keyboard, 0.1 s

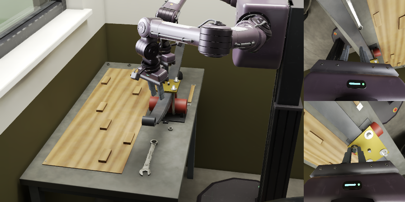R 47 813 1731, 0 100 0, 63 0 -78, 18. L 16 735 1403, 17 97 17, -70 0 71, 32. Base. Camera 988, 0 48 88, 100 1 0

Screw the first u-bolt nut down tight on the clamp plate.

R> e1 z15
